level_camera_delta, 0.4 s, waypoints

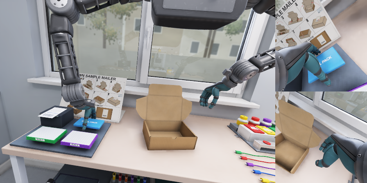R 384 207 603, -23 96 -18, -21 13 97, 40, tips 15 19 125, 21 74 126, 4 75 126, -13 75 122. L -230 362 599, 0 100 0, -8 0 -100, 96, tips 15 12 123, 21 -106 124, 4 -107 125, -13 -107 121. Base. Camera 1230, 2 27 96, 100 -9 0

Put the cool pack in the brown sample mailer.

R500500500500500500501t500500500i500500500m500500500r500500500 L500501499500500500495t500490502i500508502m500509500r500510500 B500500500
